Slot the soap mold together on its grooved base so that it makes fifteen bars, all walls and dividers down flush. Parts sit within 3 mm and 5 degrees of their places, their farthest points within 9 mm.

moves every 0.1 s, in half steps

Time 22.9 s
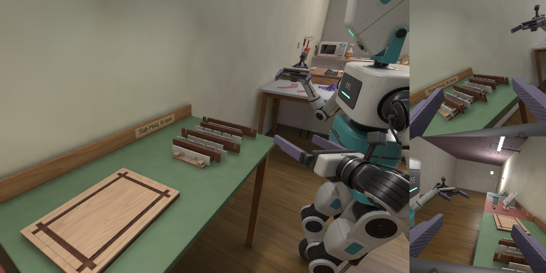C526 R604553515452507413412497548128e677607551 L567572393471507595595512528128e644614343

hold
Re518490508
Re543474522
Re559462528
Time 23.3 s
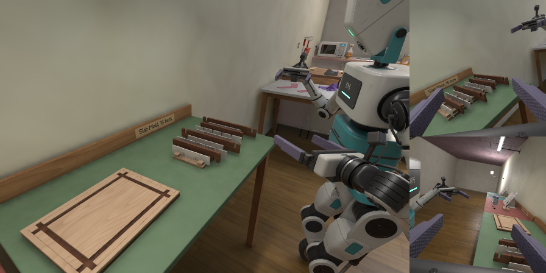C526 R604553515452507413412497548128e682604553 L567572393471507595595512528128e644614343

Re559456528
Re555452525
Re550450523
Re545450521
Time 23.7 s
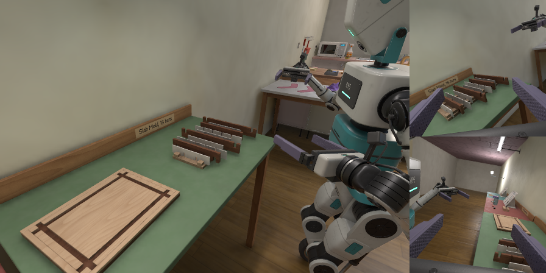C526 R604553515452507412412497548128e694594559 L567572393471507595595512528128e644614343

Re537456517
hold
hold
hold
B500500502
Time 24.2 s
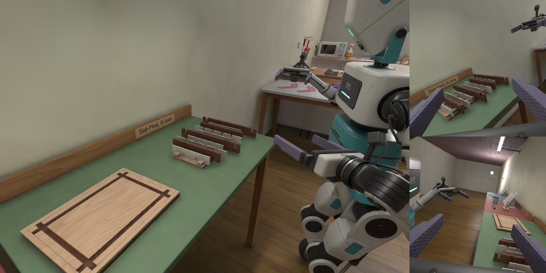C526 R603553515452507413412497548128e698588561 L567572393471507595595512528128e644614343

B500500509
B500500522
B500500535
R499500498 L501500497 B500500546
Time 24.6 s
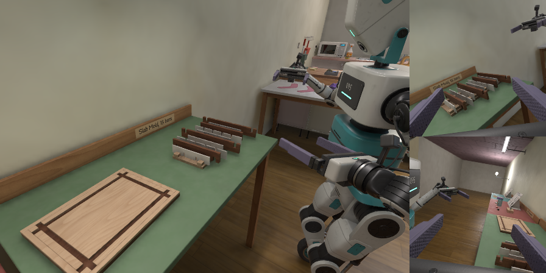C526 R599553511457507410410497542128e691589563 L570572387465507593593512534128e650614341

B500500556
R499500498 B500500564
B500500570
B500500574
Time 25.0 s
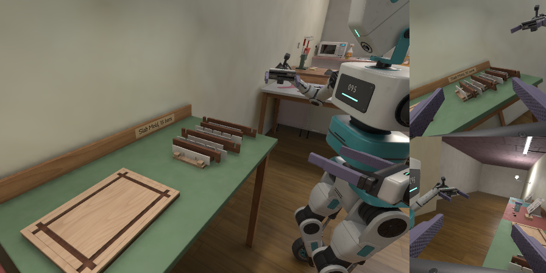C526 R586553496475507403403497524128e667588565 L582572369448507585585512551128e669614340

B500500575
B500500574
R498500501500500500500 L500500500 B500500570
B500500565
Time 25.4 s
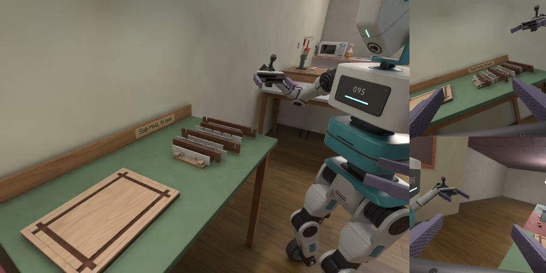C526 R576553477498507400400497502128e638588562 L599572352430507571571512569128e691614343

R500500500 B500500557
B500500548
R501500502 B500500537
B500500525
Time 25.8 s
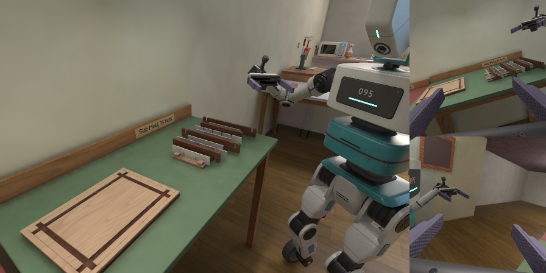C526 R571553462513507401401497487128e620588556 L613572343420507560560512579128e705614347

L498500501 B500500511
R501500502 L496500501 B504500502
B513500499
B525500500
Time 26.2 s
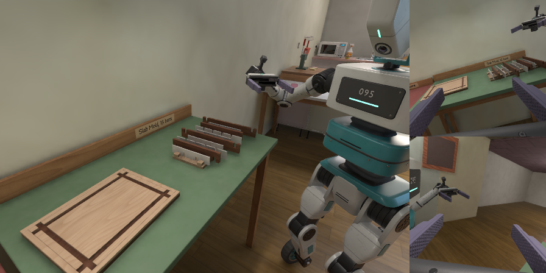C526 R569553460515507401401497485128e616588554 L613572341419507558559512580128e705614347

B537500500
L497502499 B547500501
B554500501
B560500500
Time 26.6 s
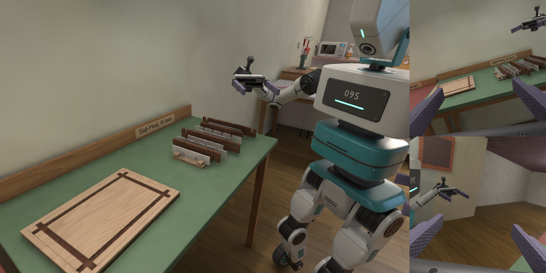C526 R551553453515507401401497485128e598588547 L595572334419507558558512580128e687614340

B563500500
B564500500
B563500501
B559500501
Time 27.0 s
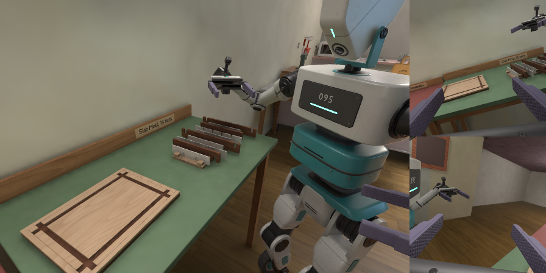C526 R524553442515507401401497485128e572588537 L569572323419507558559512580128e661614329

B553500500
B545500500
B535500500
B525500500
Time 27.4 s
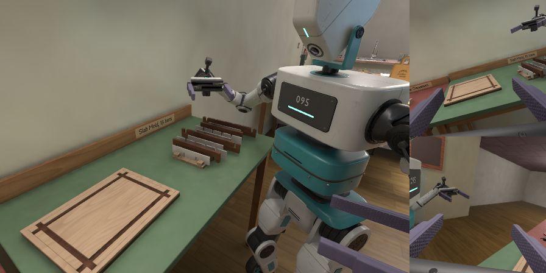C526 R505554434515507401401497485128e553588529 L550572315419507558559512580128e642614322

B513500500
B503500498
B499500493
B499500485
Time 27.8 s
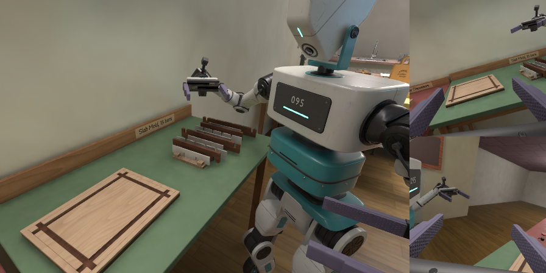C526 R503553434514507401401497485128e551588528 L546572315419507559559512580128e638614320

B500500477
L498500501 B501500469
R501500502 B501500462
B500500455
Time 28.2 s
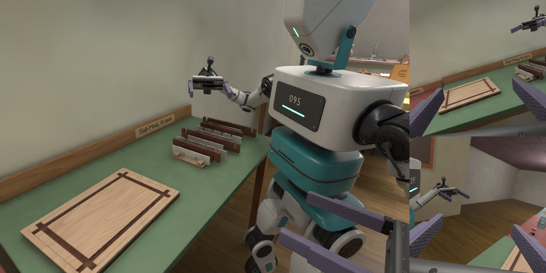C526 R505553443505507400400497494128e561588532 L538572320425507566566512574128e630614317

L498500501 B500500448
R501500502 B500500442
B500500437
B500500432
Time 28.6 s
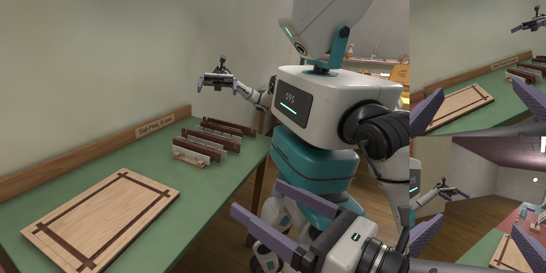C526 R512553459488507401401497512128e583589537 L523572332438507578578512561128e613614313

B500500428
B500500424
B500500421
B500500419
